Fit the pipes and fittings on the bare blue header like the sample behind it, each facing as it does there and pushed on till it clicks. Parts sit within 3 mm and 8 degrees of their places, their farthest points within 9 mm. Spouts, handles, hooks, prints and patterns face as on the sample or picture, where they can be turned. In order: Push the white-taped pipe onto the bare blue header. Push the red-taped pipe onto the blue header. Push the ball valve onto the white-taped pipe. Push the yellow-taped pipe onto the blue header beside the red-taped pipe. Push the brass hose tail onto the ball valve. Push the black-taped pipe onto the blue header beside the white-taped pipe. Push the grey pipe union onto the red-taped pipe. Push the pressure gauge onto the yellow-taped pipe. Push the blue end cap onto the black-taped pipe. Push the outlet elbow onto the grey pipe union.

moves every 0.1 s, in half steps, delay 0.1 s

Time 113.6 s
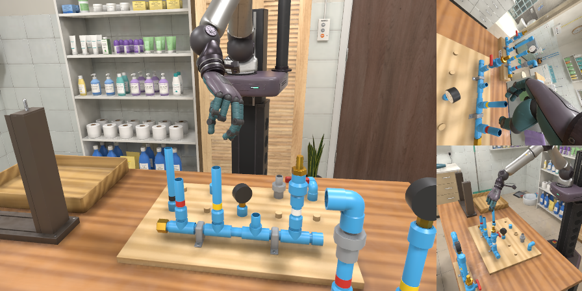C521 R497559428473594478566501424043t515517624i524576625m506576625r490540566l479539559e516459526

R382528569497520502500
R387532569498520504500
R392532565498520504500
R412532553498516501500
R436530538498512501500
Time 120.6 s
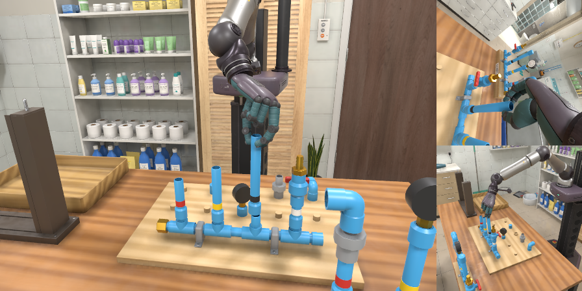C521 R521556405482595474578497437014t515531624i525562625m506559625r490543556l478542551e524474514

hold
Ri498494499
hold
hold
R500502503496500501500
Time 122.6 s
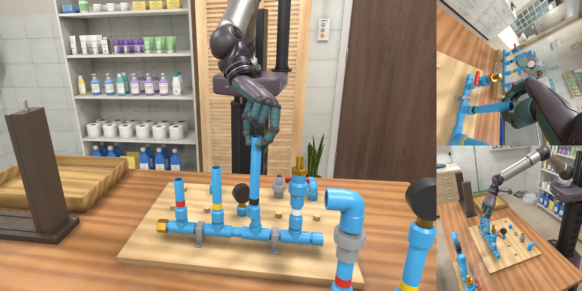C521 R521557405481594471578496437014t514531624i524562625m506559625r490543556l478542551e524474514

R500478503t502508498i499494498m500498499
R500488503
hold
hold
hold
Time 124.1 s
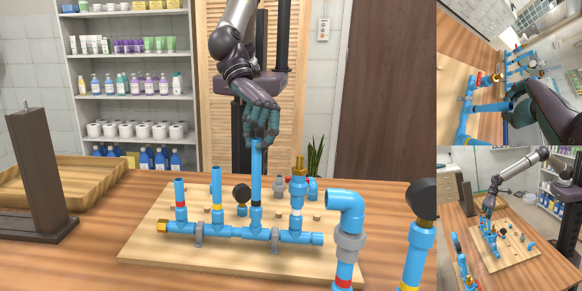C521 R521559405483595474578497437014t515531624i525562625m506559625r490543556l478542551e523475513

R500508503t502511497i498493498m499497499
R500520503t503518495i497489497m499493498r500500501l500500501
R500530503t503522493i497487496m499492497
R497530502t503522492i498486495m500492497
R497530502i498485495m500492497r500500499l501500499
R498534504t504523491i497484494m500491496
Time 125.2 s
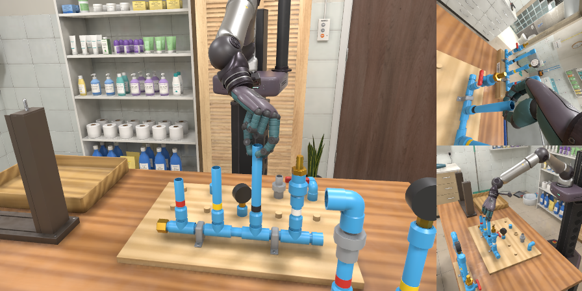C521 R521563405483594472577495437011t513533623i525562625m507558624r490543556l478542551e523478512

Rt506532486
R497538507t506534484i496482493m498485492
R496542505
R496544505
hold
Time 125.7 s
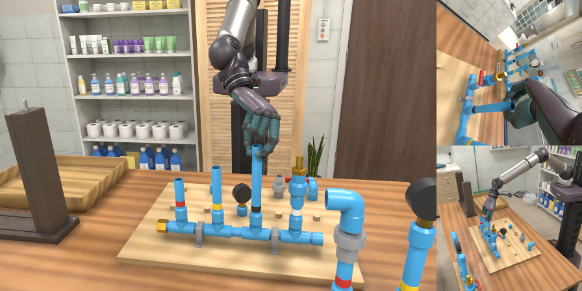C521 R521564405483594472577495437010t511534623i524561625m504557624r490543556l478542551e522478512

hold
R497514507t508530487i498483494m501487494
R497492507t507525490i498486495m502489495
R497486507t506522492i498488496m502491496
Rt505519494i497489497m501492497
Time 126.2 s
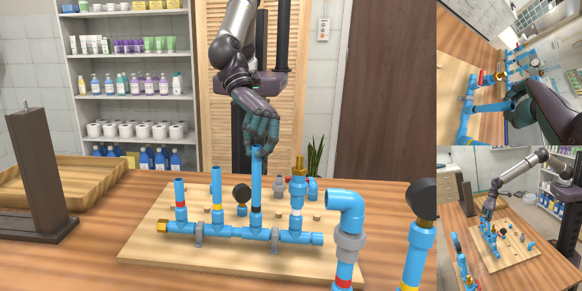C521 R521563404483595473578496437011t513534623i525562625m506558624r490543556l478542551e523478512

Rt504517495i498490497m500492497
Rt503516495i498490497m500493497
Rt503514495i498490497
R499496506
Rt503513496
hold
Rm499492496
R499496506t502512497i498492498m499493497
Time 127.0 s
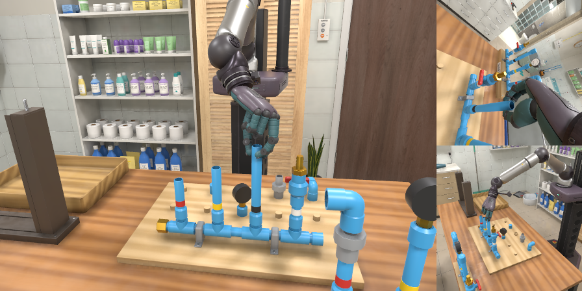C521 R521563405483595473578496437013t513533624i524563626m505559625r490543556l478542551e523477512

Rt501505499i499497499m500497499
R500494507t500499500i500501500m501501500
Rt500497500i500503500m501503500
Rt500495500i500504500m500504500
Rt501486500i500513499m500515499r500500503l500499503
Rt502488500i499511499m500517498r500499504
Rt502491500i499507500m500512499r500498507l501498506
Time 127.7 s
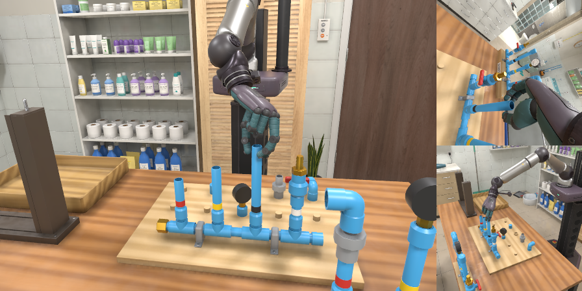C521 R521563405483595473578497437033t513524624i524573626m506571625r490543557l478541552e523477513

Ri499501500m500503500l500499504
Ri500499500m500498501r500500504l500500503
Rr500500502l500500502
R498486504r500500502
R499472506
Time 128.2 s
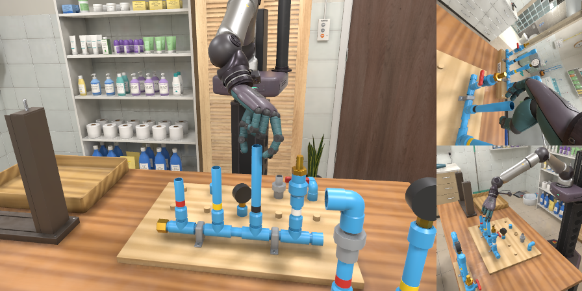C521 R521563405483595474578497437043t514518624i524576625m506577625r490541564l478540557e523477512

R509464526500496500500r500500502l500500501
R521470554500490500500r500499501
R533490584500484503500l500499501
R542516603500482503500
R546538612500480503500e488444545
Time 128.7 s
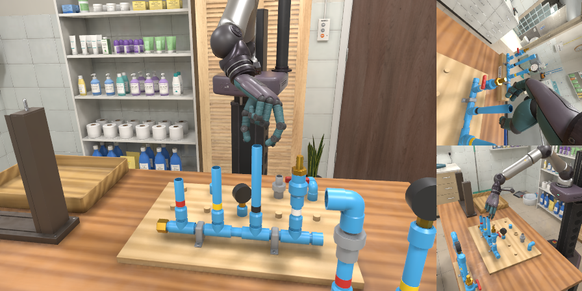C521 R525558414484595472581497442043t514518624i524576625m506576625r490540566l478539559e525466520

R548548616500480503500e480454541
R545554615500480503500l501500500
R544556613500480503500
R545564611500480503500
R544570606500480503500
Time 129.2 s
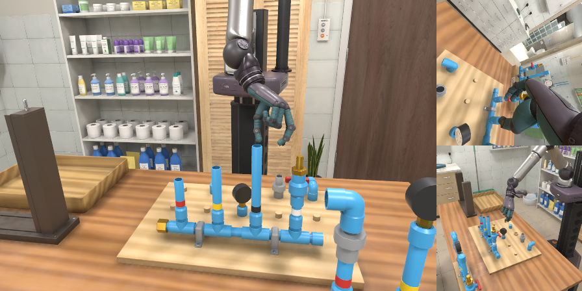C521 R535569438486594469589498454043t514518624i524576625m506576625r490540566l479539559e520458527

R539580600500482503500
R535590590500484503500
R529600575501486502500e451544466
R523606560501488502500
R514594540
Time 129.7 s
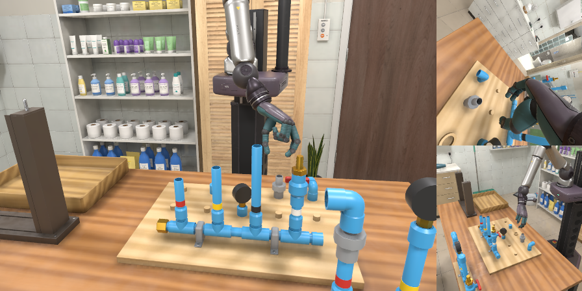C521 R543587457488594467594500466043t514518624i524576625m506576625r490540566l479539559e511464523

R506574523
R501542509
R501520504
R500504503
hold
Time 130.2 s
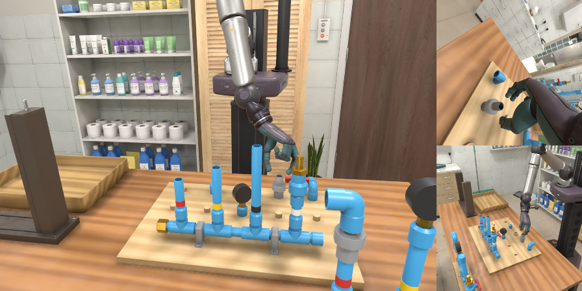C521 R545600460489594467595500468043t514518624i524576625m506576625r490540566l479539559e509471518

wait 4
R500498500
hold
hold
hold
R501510502t501505500i500495500m500495500
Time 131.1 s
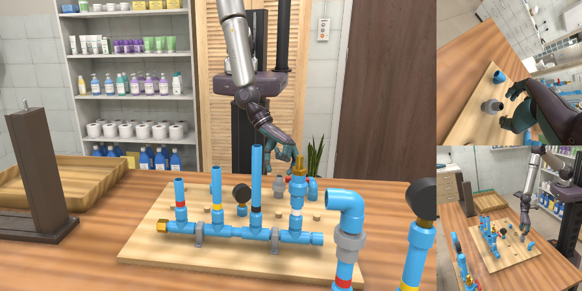C521 R545600460489594467595500468043t514518624i524576625m506576625r490540566l479539559e509471518

R506520501
R506530501t500505500i500495500m500495500
R503532500t500504500i500495500m500495500
R500528503t500504500i500495500m500495500
R500522503t500504500i500495500m500495500
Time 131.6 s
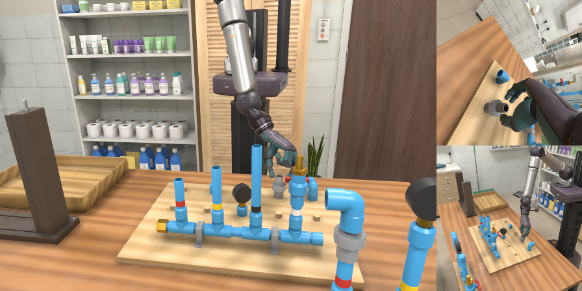C521 R546605460489594467595500468028t515524624i524568625m506568625r490540566l479539559e510475515

R500514503t500504500i500495500m500495500
Rt500504500i500495500m500495500
Rt500504500i500495500m500495500
Rt500505500i500495500m500495500
Rt500499500i500494500m500495500
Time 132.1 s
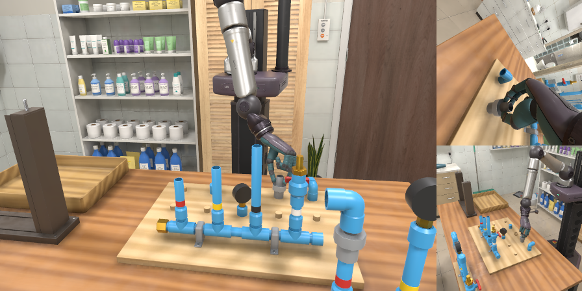C521 R546607460489594467595500468017t515529625i524562626m506561626r490540566l479539559e510477514

Rt500499500i500500499m500494500
Rt500506499i499498499m500499499
Rt501514497i499497499m500499498r500501498l500500499
Rt502518495i499494498m500497497r500500497l500500497
R500496503i499492498m500494498
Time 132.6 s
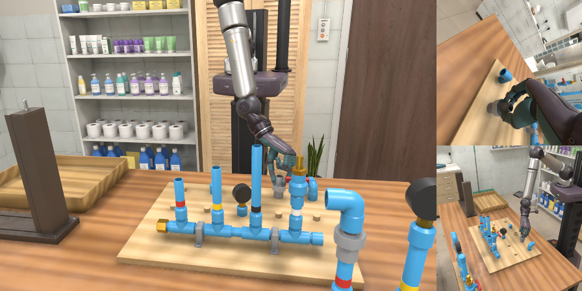C521 R546607460489594467595500468015t515530624i524561626m506560625r490540564l479539558e510477514

R498480501t502514496i499491497m500493497r500500497l501500497
R497458500t501513496r500500497
R487426492500502500500m499493497r500500497l501501498
R473402483500506500500t502513496r500500497l500500498
R448394466500512500500
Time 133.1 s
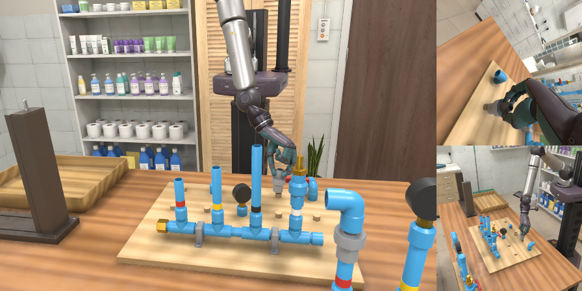C521 R544597459488594467594500467014t514530624i525560625m506559625r491540560l479540554e508469519

R429402452500518500500r500501497l500500498
R413418440502522499500
R403430434500526497500
R398438430500526497500i498491497m500495498r499501499l500501499
R394444428500528497500
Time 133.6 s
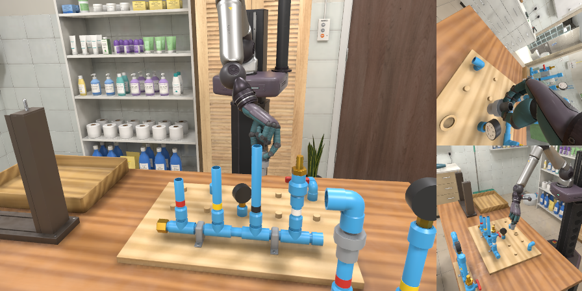C521 R526580446484594470588500452014t515530624i524560626m506559625r490541557l479540552e510461526

R396450427502526499500
R395452425502528499500t502512497i498492497m500496498r500501499l500501499
R395454425502526499500t502510498i498493498
R393454426500528497500r500502499
R393456426500526497500m500497499
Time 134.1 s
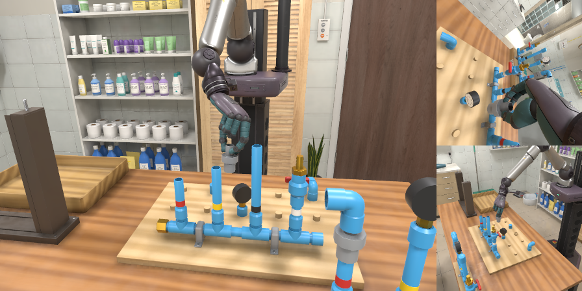C521 R504570429480595475577499436014t515530625i524560626m506558625r490542556l478541551e512464522

R393458426500528497500t502512497i499492498
R396460427502526499500t502513496i499491497m500496498e483552466
R402466432500526500500t502514496m500495498
R420480447500520500500i498491497
R442494463500514500500
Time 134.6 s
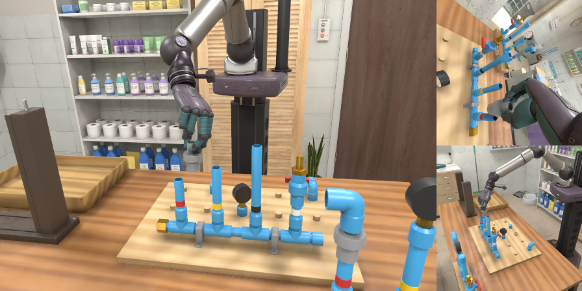C521 R482563414477595480563499422014t515530625i525560626m507559625r490543556l478541551e509475515

R469500480500508500500t502512497i498492497m500496498
Rt502510498i498493498m500497499
hold
hold
hold
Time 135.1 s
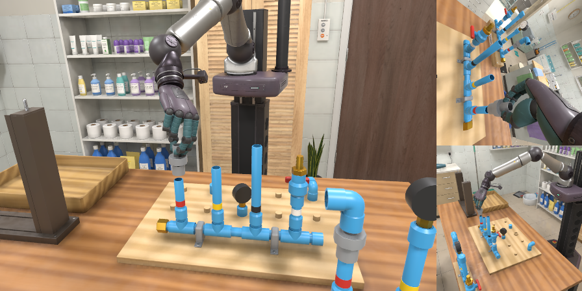C521 R478563411476595482560500420015t515530625i524560626m507559626r490543556l478541551e508478513

R495508506498500497500
R491516509497500495500
R491526509
R495528506
R498520504
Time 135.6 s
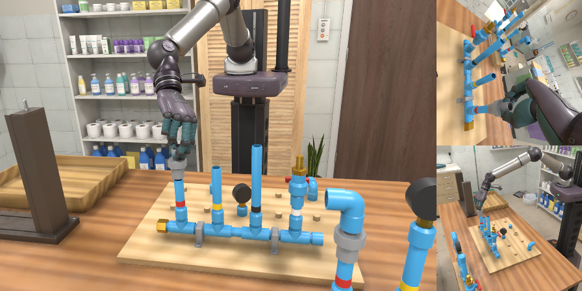C521 R477567412478596480560497420015t515530625i524561626m507559626r490543556l478541551e506479513

R500510503
hold
hold
R500508503t501512497i498491497
R500520503t502516495i498489496m499494497
R500530503t502517495
